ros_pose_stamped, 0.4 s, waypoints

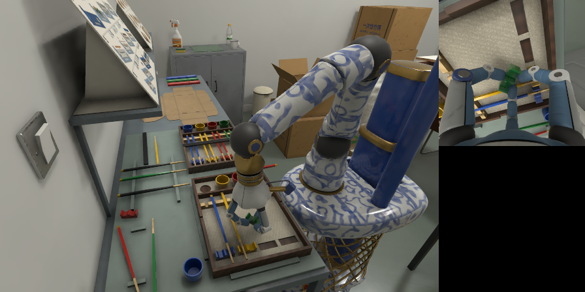R 415 195 60, -10 8 -99, 75 66 -2, 21, tips 0 -20 132, 14 10 132, -15 10 131. Base. Camera 606 573 569, -21 -81 -54, -97 26 0
pose: {position: {x: 0.4154, y: 0.1946, z: 0.0598}, orientation: {x: -0.412, y: -0.909, z: -0.016, w: 0.064}}
gripper: {position: 0.0209}
thumb: {thumb_x: 0.0000, thumb_y: -0.0202, thumb_z: 0.1324}
index: {index_x: 0.0145, index_y: 0.0097, index_z: 0.1315}
middle: {middle_x: -0.0149, middle_y: 0.0096, middle_z: 0.1314}
base: {forward: 0.0000, left: 0.0000, turn_left: 0.000}

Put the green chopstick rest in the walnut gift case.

pose: {position: {x: 0.3570, y: 0.2282, z: 0.0478}, orientation: {x: -0.127, y: -0.986, z: -0.049, w: 0.097}}
gripper: {position: 0.0065}
thumb: {thumb_x: 0.0000, thumb_y: -0.0147, thumb_z: 0.1296}
index: {index_x: 0.0155, index_y: 0.0047, index_z: 0.1305}
middle: {middle_x: -0.0146, middle_y: 0.0047, middle_z: 0.1300}
